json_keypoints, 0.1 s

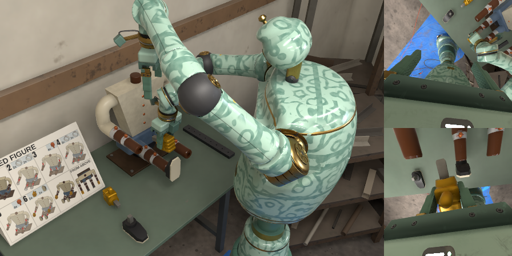R 415 -86 300, 10 -2 -99, -49 -87 -3, 42. L 403 84 656, 0 0 -100, 0 -100 0, 110. Base. Camera 145 1045 1268, 12 -78 -61, -99 -17 2
{"right": {"points": [403.7, -82.7, 419.7, 430.7, -58.7, 301.2, 400.2, -112.3, 299.5]}, "left": {"points": [403.6, 83.5, 775.8, 403.5, 18.6, 655.7, 403.4, 148.6, 655.8]}, "base": [0.0, 0.0, 0.000]}

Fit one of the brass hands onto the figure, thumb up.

{"right": {"points": [415.3, -30.8, 392.4, 449.8, -22.7, 275.0, 422.5, -65.4, 275.0]}, "left": {"points": [403.2, 83.5, 775.8, 403.1, 18.5, 655.8, 403.1, 148.5, 655.8]}, "base": [-0.1, -0.1, 0.000]}
